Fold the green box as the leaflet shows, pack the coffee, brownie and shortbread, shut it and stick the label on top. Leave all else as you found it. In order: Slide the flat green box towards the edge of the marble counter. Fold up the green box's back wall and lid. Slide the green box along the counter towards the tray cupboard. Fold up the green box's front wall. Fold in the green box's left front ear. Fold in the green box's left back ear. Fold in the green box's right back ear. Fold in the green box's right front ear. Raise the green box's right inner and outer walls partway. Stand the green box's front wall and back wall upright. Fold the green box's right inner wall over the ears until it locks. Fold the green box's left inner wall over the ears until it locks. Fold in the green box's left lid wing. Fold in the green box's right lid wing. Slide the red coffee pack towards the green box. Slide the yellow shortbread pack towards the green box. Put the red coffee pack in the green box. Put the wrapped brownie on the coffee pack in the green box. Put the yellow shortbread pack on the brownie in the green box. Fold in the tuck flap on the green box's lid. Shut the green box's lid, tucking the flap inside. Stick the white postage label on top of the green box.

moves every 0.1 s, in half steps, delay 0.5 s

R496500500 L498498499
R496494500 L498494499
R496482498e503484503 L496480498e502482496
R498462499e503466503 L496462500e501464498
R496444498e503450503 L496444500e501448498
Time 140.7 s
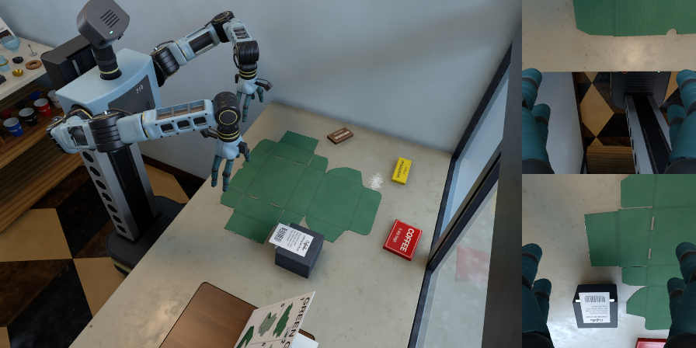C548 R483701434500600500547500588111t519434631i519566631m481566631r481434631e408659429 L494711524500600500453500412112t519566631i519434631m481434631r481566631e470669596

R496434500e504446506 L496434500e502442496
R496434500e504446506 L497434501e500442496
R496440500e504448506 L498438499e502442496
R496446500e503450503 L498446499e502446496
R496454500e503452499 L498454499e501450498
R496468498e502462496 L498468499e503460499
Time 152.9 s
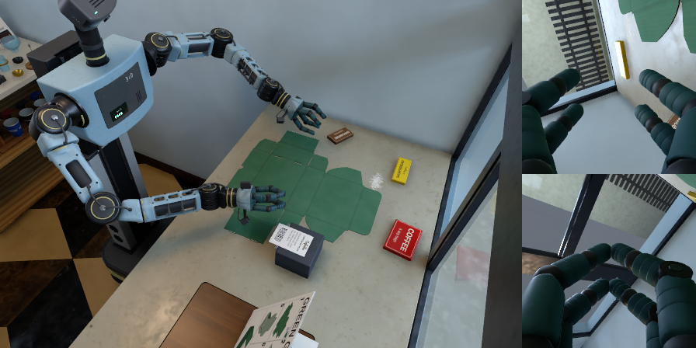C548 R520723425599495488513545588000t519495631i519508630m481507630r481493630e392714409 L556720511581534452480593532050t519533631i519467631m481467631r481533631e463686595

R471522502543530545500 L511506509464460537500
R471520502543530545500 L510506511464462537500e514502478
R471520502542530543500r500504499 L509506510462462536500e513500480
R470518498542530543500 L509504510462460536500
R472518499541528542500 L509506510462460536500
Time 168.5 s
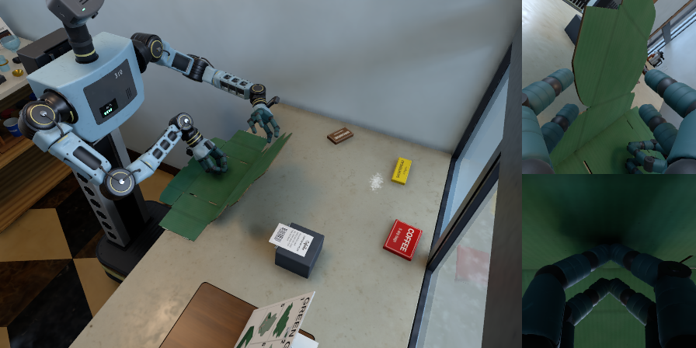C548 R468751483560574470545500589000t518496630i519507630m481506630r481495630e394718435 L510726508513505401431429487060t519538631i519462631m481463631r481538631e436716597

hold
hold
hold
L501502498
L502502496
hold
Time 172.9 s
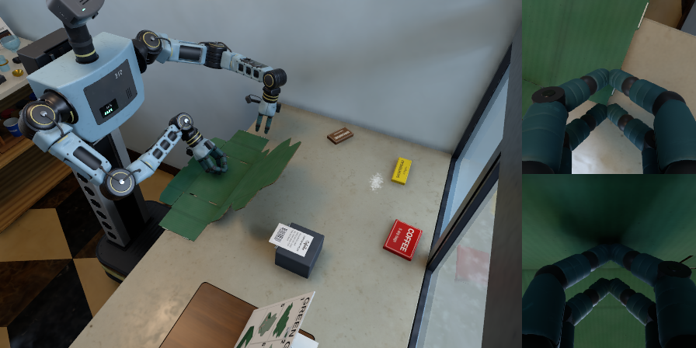C548 R468751483560574470545500589000t518496630i519507630m481506630r481495630e394718435 L506746536482598490518514597000t519506631i519494632m481492631r481504631e458696589

R475492447e483494455 L493534490i500505497
R483492460 L489520484t500497499m500504498r500496498
R488492477t500512494 L487508479
R484496476 L480506467i500505498r500496498
R476498459 L473506453t500495498i500508497m500507497r500492497
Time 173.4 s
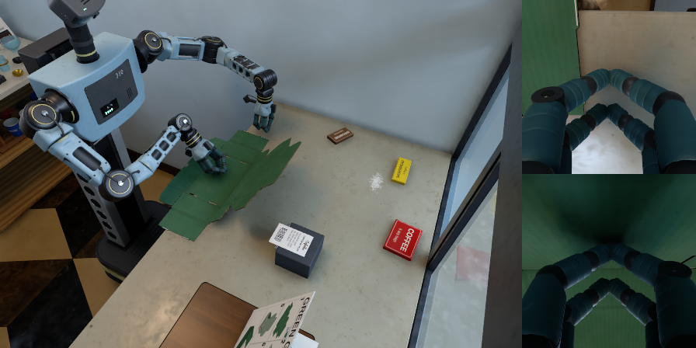C548 R467751481560574470545500589000t518497630i519507630m481506630r481495630e393718434 L508752543498600497545504589000t519506631i519494631m481492631r481505631e453694597

R470500443 L466506439t500490495i500515492m500514493r500485492
R466502437 L464506434t500487493i500520489m500518490r500481489
R470502443 L466504439t500487494m500518491
R476500455t500506497i500490495m500491496r500508495 L473504453
R484500471t500502499i500496498m500498499r500502498 L481504470r500481490
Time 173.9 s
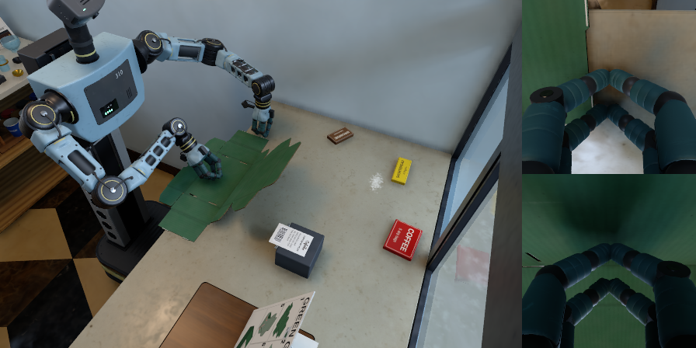C548 R464750473560574470545500589000t519497630i519507631m481506630r481495630e390717427 L506755539499600497546503589000t519506631i519494631m481492631r481505631e453696596

Rt500501499r500502499 L489500486t500487494i500520489m500518491
Ri500496498 L496480498
L501460507
L501458507
hold
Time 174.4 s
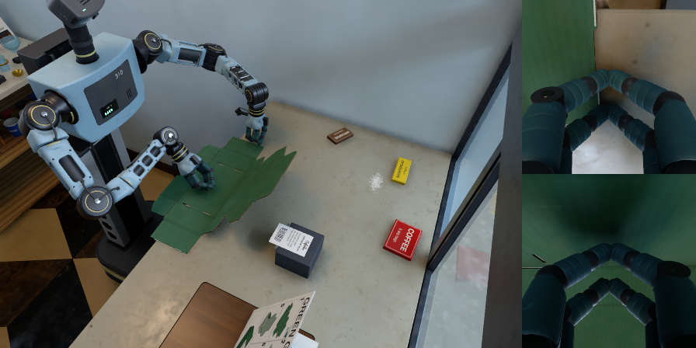C548 R458750462560574470545500589000t519496630i519507631m481506630r481494630e383717416 L500755528499600497545503589000t519505630i519495631m481494630r481504630e455699591

L497490501
Rt500502499i500497499
hold
Lt500490496i500516492m500514493r500485492
Lt500497499i500506498m500504498r500495498
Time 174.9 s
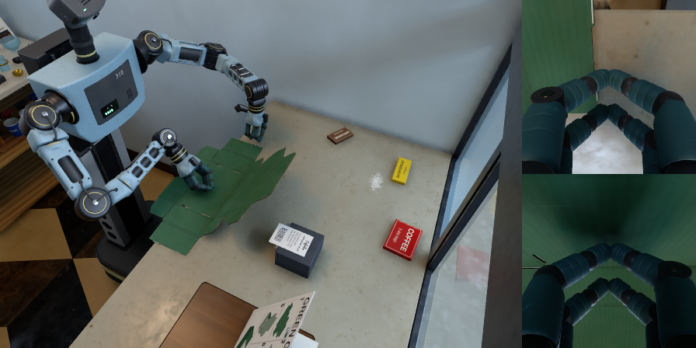C548 R458750461559574469545500589000t519495631i519508630m481506630r481493631e381717415 L500750527498600497545504589000t519505630i519495631m481494630r481504631e455698591

L496498500t500498499i500505498m500503499r500496498
Lt500498499m500503499r500496498
L496496500r500496498
Lt500498499m500503498
Li500505498r500496498
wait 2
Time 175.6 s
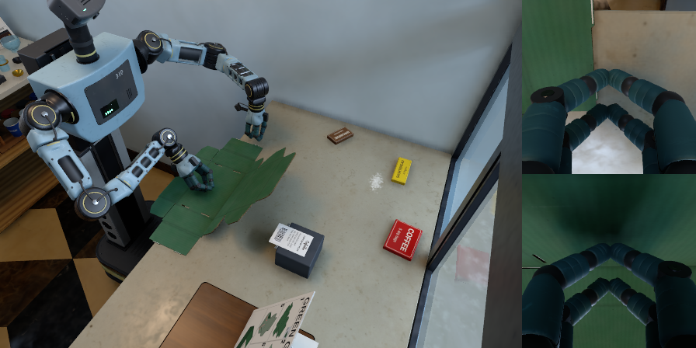C548 R458750461559574469545500589000t519495630i519508631m481506630r481493631e382717415 L500749528498600497545504589000t519506631i519494631m481492631r481505631e456697591

Le503492499
R498500499 L497492501
Re497484501 L497482501e503478499
Re495476502 L496470498e501472498
Re492468503 L496462498i500504497r500497498e501462498
R496502500e491466505 L496458498t500498498e502458496
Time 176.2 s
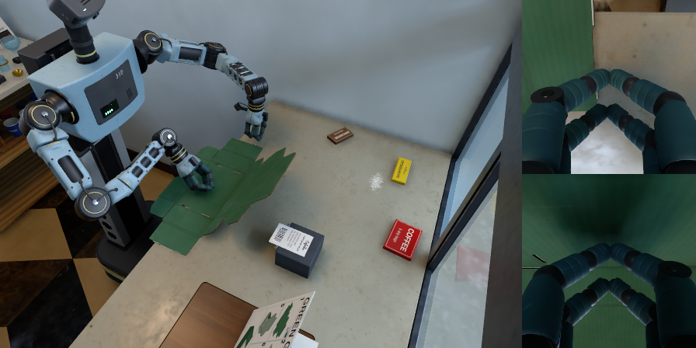C548 R458750461559574469545500589000t519495630i519508631m481506630r481493631e382717415 L500749528498600497545504589000t519507631i519494631m481492630r481505631e456697591

Re491464505 L498454499e501454498
Re491462505 L498450499i500504498e501452498
Re490462507 L498452499e501454498
R498498499e493466506 L498454499e501458498
Re493470506 L496460498e501464498
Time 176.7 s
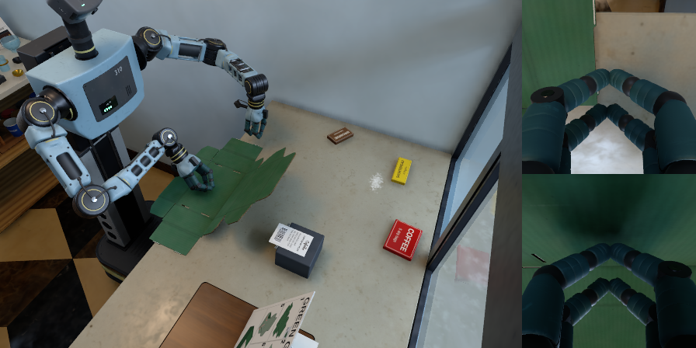C548 R458750461559574469545501589000t519495630i519508631m481506630r481493631e381713415 L500745528498600497545504589000t519507631i519494631m481492630r481505631e456693592

Re496476505 L496468498e501472498
L496478498t500499500e501480498
hold
L497494501
Lt500498499
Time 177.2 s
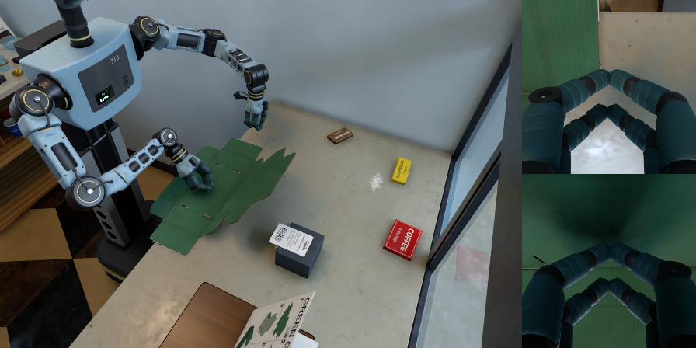C548 R458750461559574469545501589000t519495630i519508631m481507630r481493631e379706417 L500735528498600497545504589000t519507630i519494630m481492630r481505630e456683592

hold
hold
R517494527504500506500t500501499 L492502492495480511500t500499500i500503499m500502499r500498499
R535490550510500511500t500498501i500499501m500499501r500501501 L487506485489460519500t500509501i500492501m500493501r500508501
R536488547525508513500t500499499i500499499m500499499r500502499 L483510479485444528500t500522502i500477502m500479502r500523502
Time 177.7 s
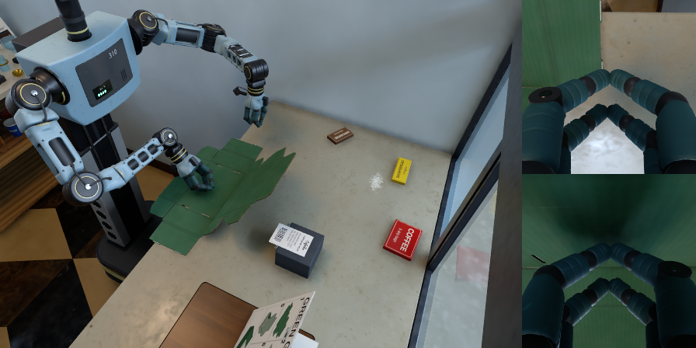C548 R458751461559574469545501589000t519495630i519508631m481507630r481493631e378703417 L500731528498600497545504589000t519507630i519494630m481492630r481505630e456679592

R523488523539520511500t500500499m500497498r500503498 L483512479483440530500t500527501i500471501m500473501r500529501
R508490501550530507500t500506497i500492495m500490495r500510495 L481510479482440531500m500479500
R502492490553534504500t500510495i500485491m500484491r500516491 L480508476482440531500t500509499i500488499m500489499r500512499
R501492487553534504500t500508496i500488494m500487493r500513493 L479510478484438532500i500496499
R501494487555534504500t500501500i500499500m500497499r500503499 L479512478484438532500
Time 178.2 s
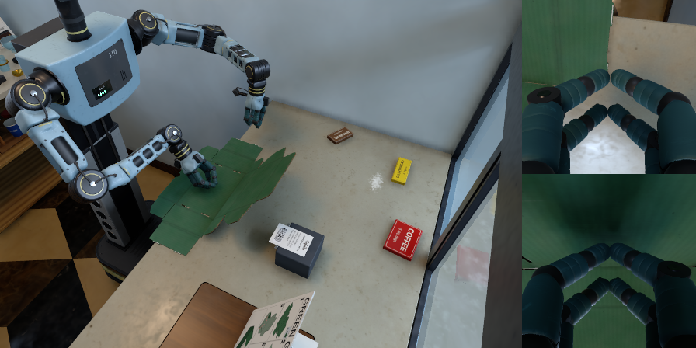C548 R461750466556578472546499589000t519493631i519508631m481507631r481493631e381703421 L498732526492599493533510594006t519512631i519490631m481489631r481509631e456679591

R503494488555536504500t500499500i500501500m500499499r500501499 L480512480484440532500
R503494488555536504500m500499499 L480510480482440531500t500499500
R502494490553536504500i500499499 L477512477482440531500m500501500
R502496490553534504500t500503499i500496498m500495498r500505498 L472512475483440530500i500501500r500499500
R504496491551534507500t500499501i500501501m500500501r500501501 L467514475483440530500
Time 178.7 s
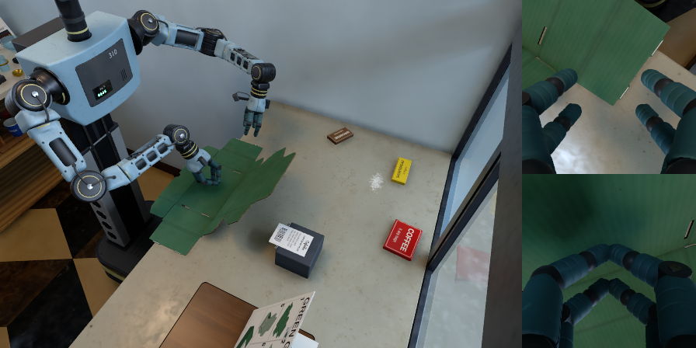C548 R463748467548587490564473572000t519495629i519506629m481506630r481494630e380705422 L495734521477594473485524596054t519535631i519465631m481465631r481535632e454683591

R503498493552534512500 L465512476484440530500
R505498493551534518500t500500501i500501502m500499501e494504504 L460512478486442527500
R507498494551532523500t500501501i500499501 L449510477491450520500
R506498496550532524500i500498501m500498500 L420512473507468499500
R506498496550532526500t500500499i500499499m500498499r500502499 L387512468522488479500
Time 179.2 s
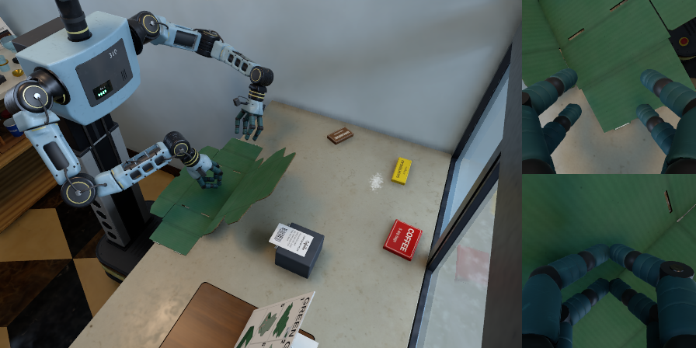C548 R464748465545588513580454538000t519494630i519508629m481507630r481494630e374708421 L490737516474583451440526576053t519535631i519465631m481465631r481535631e449686595

R504500495550532526500t500505497i500491495m500490495r500510495 L361510463532502466500
R506500496550532526500t500510494i500484491m500483491r500517491 L349510460536508463500
R506500496550530526500t500509496i500486493m500485492r500516492 L347510461536510463500
R507500499550530526500t500502500i500497499m500495498r500505498 L351510461536508463500
R505502498550532526500t500501500i500498499m500497498r500504498 L364516462535506461500
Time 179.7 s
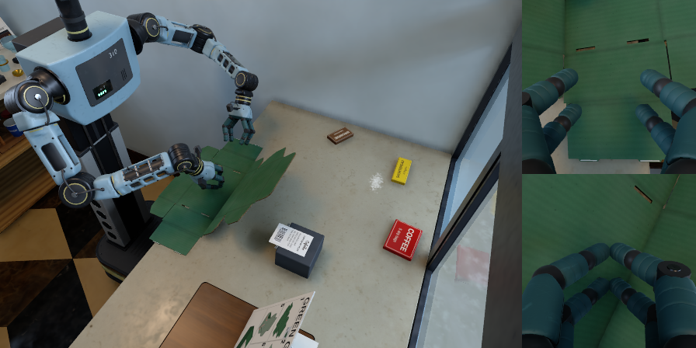C548 R466747465538585536591460500000t519493631i519508631m481507631r481493631e372709422 L480740511484578440415520549053t519535631i519466631m481465631r481534631e442686603

R505504498546530525500i500498499r500504498 L381528463530500456500
R503514499532522516500t500501499m500497498r500504498 L405560463512494448500
R500526500 L428584466494490445500
R497534501505504502500 L453570477486492457500
R497534501 L477540488e475518493
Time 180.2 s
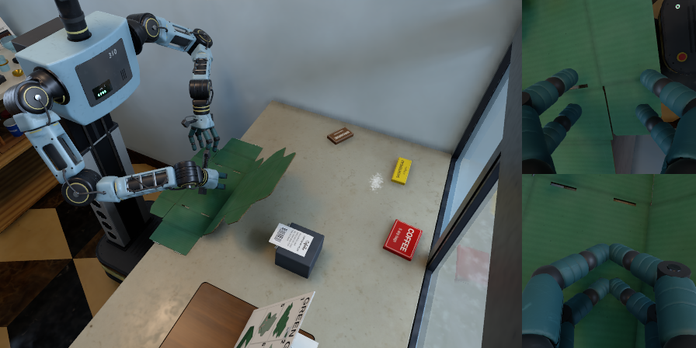C548 R468747465532575558593484468000t519494630i519507630m481506631r481494631e374710426 L449744503504593463425527560053t519535631i519466631m481465631r481534631e440690601

R499524502 L509514489
Rr500503499 L536506483
L555502474
L559500469
R498520499 L544488474
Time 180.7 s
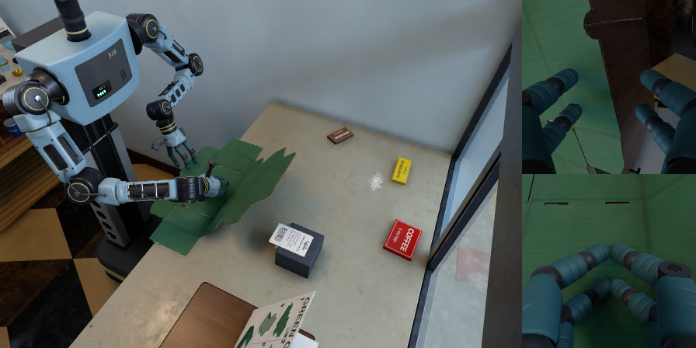C548 R468751465533567567590500456000t519494630i519507630m481507630r481494630e374711429 L432756496536588468434548558053t519535631i519466631m481466631r481534631e430707588

L524476480
Ri500497499 L518446484
L523422482
L534416478r500493500
Rt500502500 L542426475r500490499e534490471
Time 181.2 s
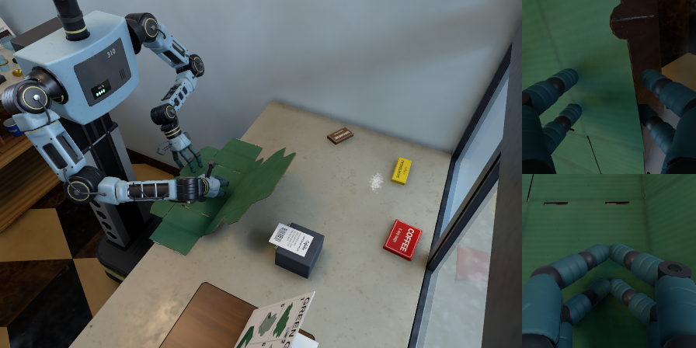C548 R468751465533566567589500455000t519494630i519507630m481507630r481494630e374711429 L440757492538587467435550557053t519535631i519466631m481466631r481535631e432708586

L547444473r500489499
Rm500497499 L554458471r500489499
Rr500502499 L557474470r500487499
Rt500502499 L556484472r500486499
Ri500496499 L551494474r500485498
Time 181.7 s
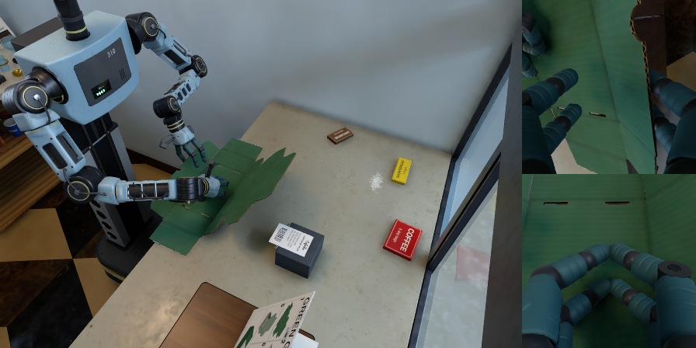C548 R468751465533567567589500455000t519494630i519507630m481507630r481494630e374711429 L445745489538586467435550557053t519535631i519466631m481466631r481540631e436708582

L545502478r500484498
L537506481r500484498
L528508486r500486498
L517508490
L509502495t500503500i500497500m500497500r500494499
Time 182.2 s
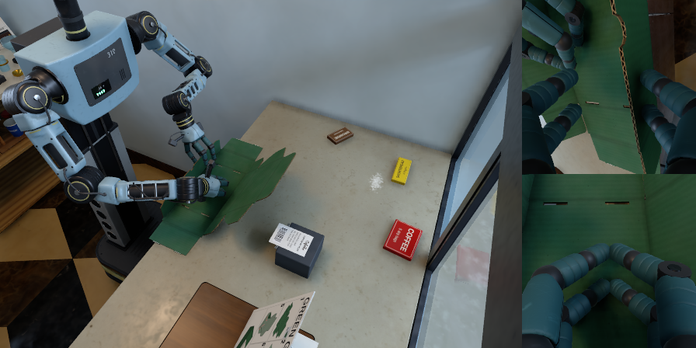C548 R468751465533566567589500455000t519494630i519507630m481507629r481494629e374711429 L455738484538587467435550557053t519535631i519466631m481466631r481539631e441706576

L493492501r500497500
L478482510t500502500r500499500
L458486521i500499500m500499500r500500501
Rr500503500 L442496527r500501501
L436514531r500502501
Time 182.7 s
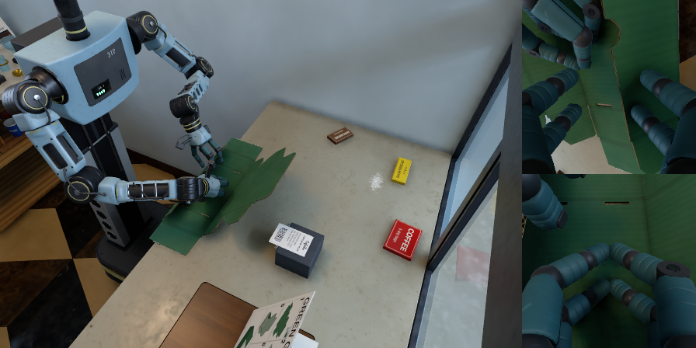C548 R468751465534566567589500455000t519494630i519507631m481507629r481494629e374711429 L460739481538587467435550557053t519535631i519466631m481466631r481529630e443705573

L441526535499502502500r500504501e480500539
L458530556495514515500r500504500
L476524575488526527500r500504500
L498512578482530536500r500503500
L514498567477526538500
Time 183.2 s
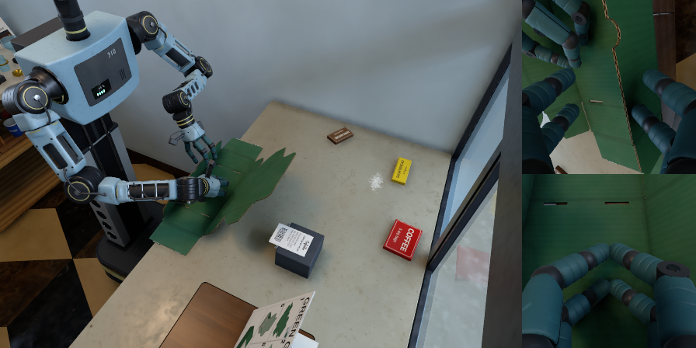C548 R468751465533566567590500455000t519494630i519507631m481507629r481494629e374711429 L453737484538586467435550557058t519537631i519463631m481463631r481531631e442706575

L524490554475522537500r500502500
L528486545474520534500
L524488530481514524500
Rr500502500
Rm500498500
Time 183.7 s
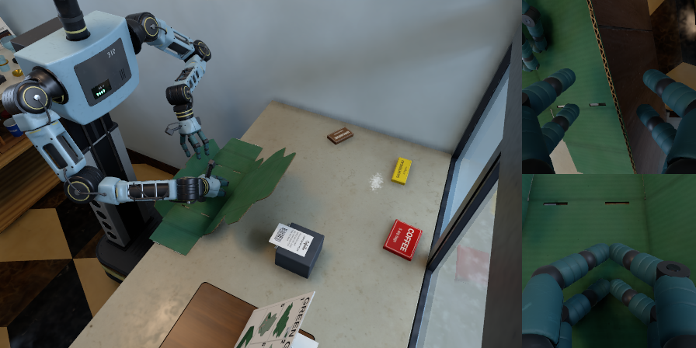C548 R468751465533566567589500455000t519494630i519507631m481507629r481494629e374711429 L446742497520588457436545562058t519537631i519463631m481463631r481536631e439698594

L503500499499500502500
hold
hold
L504494537493498521500t500503500i500497500m500497500r500503500
L508486576487496540500
